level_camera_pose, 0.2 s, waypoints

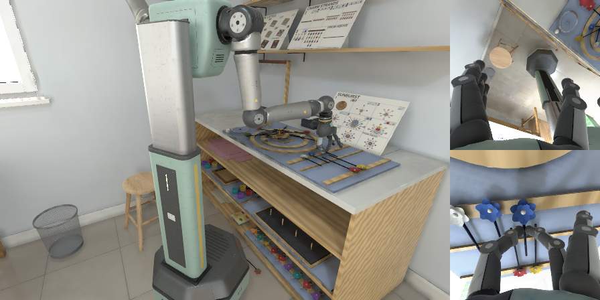R 493 456 1081, 15 99 0, 86 -13 48, 0, tips 0 -11 145, 23 89 140, 0 7 147, -23 87 141. L -218 -7 1557, 0 100 0, 84 0 -54, 126, tips 0 76 145, 23 -74 147, 0 -74 147, -23 -74 147. Base. Camera 1308, -1 38 92, 100 2 0
R623614520515599500586487548000t500500500i500500500m500500500r500500500 L445498639500600500584500446126t500500500i500500500m500500500r500500500 B500500500

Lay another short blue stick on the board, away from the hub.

R623614520515599500587487548000t500506498i500500501m500491496
